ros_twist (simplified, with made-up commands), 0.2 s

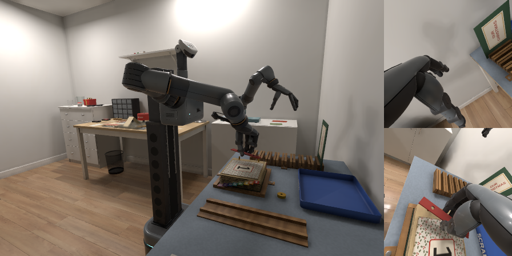R 484 -269 92, -1 0 -100, 41 91 0, 15, tips 17 31 123, 25 63 124, 6 63 125, -14 42 56. L 598 154 233, 0 0 -100, -100 0 0, 96, tips 17 13 122, 29 -106 123, 6 -107 125, -18 -107 121. Base. Camera 655 -1052 348, -46 87 -19, 89 46 -3

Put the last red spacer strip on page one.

right_twist: {linear: {x: 0.014, y: 0.092, z: -0.001}, angular: {x: -0.01, y: 0.00, z: 0.72}}
right_gripper: {position: 0.001}
right_thumb: {thumb_x: 0.000, thumb_y: 0.000, thumb_z: 0.000}
right_index: {index_x: 0.000, index_y: 0.000, index_z: 0.000}
right_middle: {middle_x: 0.000, middle_y: 0.000, middle_z: 0.000}
right_ring: {ring_x: 0.000, ring_y: 0.000, ring_z: 0.000}
left_twist: {linear: {x: 0.000, y: 0.000, z: 0.000}, angular: {x: 0.00, y: 0.00, z: 0.00}}
left_gripper: {position: 0.096}
left_thumb: {thumb_x: 0.000, thumb_y: 0.000, thumb_z: 0.000}
left_index: {index_x: 0.000, index_y: 0.000, index_z: 0.000}
left_middle: {middle_x: 0.000, middle_y: 0.000, middle_z: 0.000}
left_ring: {ring_x: 0.000, ring_y: 0.000, ring_z: 0.000}
cmd_vel: {linear: {x: 0.000, y: 0.000}, angular: {z: 0.00}}
